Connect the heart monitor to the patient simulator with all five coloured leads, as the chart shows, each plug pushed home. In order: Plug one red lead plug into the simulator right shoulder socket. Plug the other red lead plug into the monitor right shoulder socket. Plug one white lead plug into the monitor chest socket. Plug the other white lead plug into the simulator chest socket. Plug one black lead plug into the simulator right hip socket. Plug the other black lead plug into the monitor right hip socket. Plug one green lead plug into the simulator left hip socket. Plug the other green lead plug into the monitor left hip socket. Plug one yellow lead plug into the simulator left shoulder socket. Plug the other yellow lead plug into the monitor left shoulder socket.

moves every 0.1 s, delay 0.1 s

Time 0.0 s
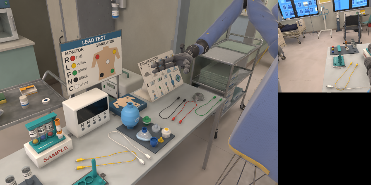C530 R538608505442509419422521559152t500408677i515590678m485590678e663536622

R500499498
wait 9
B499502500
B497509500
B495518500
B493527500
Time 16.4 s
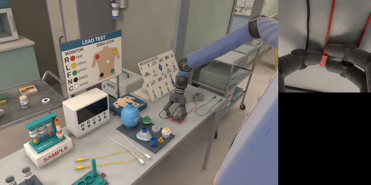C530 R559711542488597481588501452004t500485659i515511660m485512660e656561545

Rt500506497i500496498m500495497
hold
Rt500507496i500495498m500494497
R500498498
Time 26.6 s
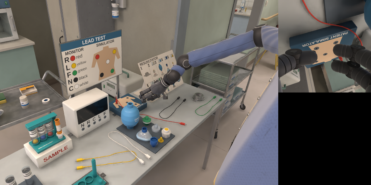C530 R515682550446581523434476429024t500476659i515523660m485523661e661568544

R520498492517466482500
R521499492515465482500
R521499492514464483500e491480502
R521500492513464483500
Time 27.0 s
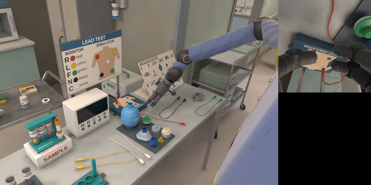C530 R523683546456588519470506405024t500476659i515523660m485523661e660563544

R520501492512463484500
R520503492510463484500
R521503492509462485500e489486502
R520503492508462486500e487485502
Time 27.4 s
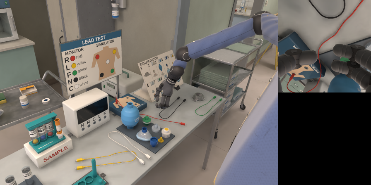C530 R532684543468594514527523407024t500476659i515523660m485523661e657556545

R521504492507462486500e488488501
R521505492506461487500e487489501
R521507492504461487500e485491501
R520507492503461488500
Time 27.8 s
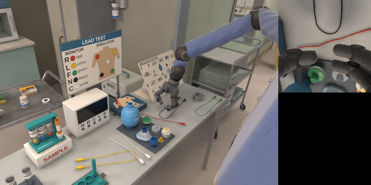C530 R542687540480598509578521441024t500476659i515523660m485523661e653550546

R520507492502460489500
R521507492500460489500e494507500
R521506492499460489500
R522507492498460490500e495511501
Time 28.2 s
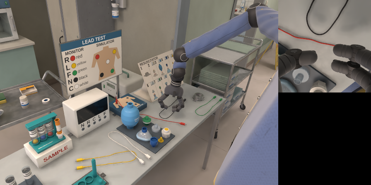C530 R551690537493600503600507496024t500476659i515523660m485523661e649548546

R520505492497460491500e494508501
R521509491495461491500
R519510491494460492500
R517509494493460493500
